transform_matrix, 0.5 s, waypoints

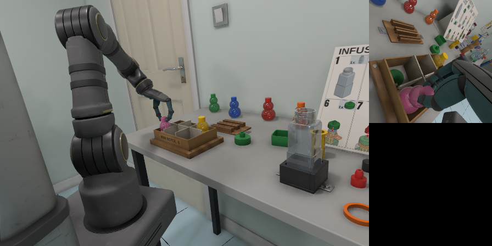R 406 34 93, 0 0 -100, 2 -100 0, 15, tips 13 23 104, 18 51 106, 3 52 105. Base. Camera -290 -384 314, 86 42 -29, 40 -91 -13
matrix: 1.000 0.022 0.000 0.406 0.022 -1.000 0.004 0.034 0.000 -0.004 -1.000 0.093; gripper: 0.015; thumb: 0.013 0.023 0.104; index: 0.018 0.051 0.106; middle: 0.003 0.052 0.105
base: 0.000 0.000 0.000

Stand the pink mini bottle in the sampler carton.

matrix: 1.000 0.022 0.000 0.407 0.022 -1.000 0.004 0.034 0.000 -0.004 -1.000 0.094; gripper: 0.018; thumb: 0.013 0.022 0.105; index: 0.018 0.052 0.106; middle: 0.003 0.054 0.105
